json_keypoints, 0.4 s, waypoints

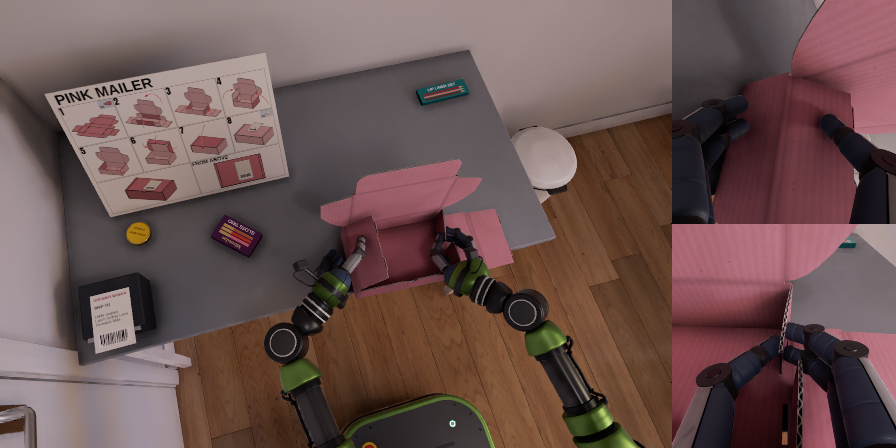R 587 -114 808, 91 -4 -41, 0 -99 11, 0, tips 0 -9 145, 12 8 147, -12 4 146. L 606 112 840, 70 -55 -46, 3 -62 79, 65, tips 0 42 146, 12 -40 146, -12 -40 146. Base. Camera 348 259 1770, 32 -14 -94, -28 -96 5
{"right": {"points": [477.9, -109.1, 857.3, 587.0, -104.5, 806.7, 587.0, -124.4, 808.8], "thumb": [0.0, -8.6, 145.0], "index": [11.5, 7.6, 146.6], "middle": [-11.5, 4.3, 145.8]}, "left": {"points": [522.2, 178.1, 895.3, 606.9, 85.6, 873.5, 604.4, 138.3, 806.7], "thumb": [0.0, 42.3, 145.8], "index": [11.5, -39.9, 146.5], "middle": [-11.5, -39.9, 146.4]}, "base": [0.0, 0.0, 0.000]}

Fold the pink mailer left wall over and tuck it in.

{"right": {"points": [476.5, -109.3, 849.3, 586.2, -103.7, 799.9, 586.4, -123.7, 802.3], "thumb": [0.0, 12.1, 134.4], "index": [11.5, -23.6, 125.7], "middle": [-11.5, -5.4, 141.4]}, "left": {"points": [523.7, 172.7, 896.0, 607.5, 80.2, 871.2, 605.6, 135.1, 806.1], "thumb": [0.0, 41.4, 145.7], "index": [11.5, -38.6, 146.5], "middle": [-11.5, -38.6, 146.4]}, "base": [-0.1, -0.1, 0.000]}
